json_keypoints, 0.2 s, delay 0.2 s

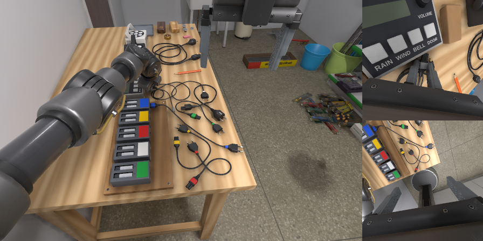R 451 -72 387, 0 0 -100, 0 -100 0, 110. L 835 187 26, 50 9 -86, 81 -41 42, 19. Camera 130 6 573, 68 5 -73, 7 -100 0
{"right": {"points": [451.4, -72.1, 506.8, 451.3, -7.0, 386.9, 451.4, -137.0, 386.8]}, "left": {"points": [775.3, 175.9, 129.1, 850.8, 179.1, 33.9, 819.0, 195.1, 17.3]}}

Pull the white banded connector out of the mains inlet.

{"right": {"points": [451.5, -71.8, 506.8, 451.4, -6.7, 386.9, 451.5, -136.7, 386.8]}, "left": {"points": [775.4, 175.4, 127.0, 855.9, 176.4, 34.4, 813.8, 197.5, 12.5]}}
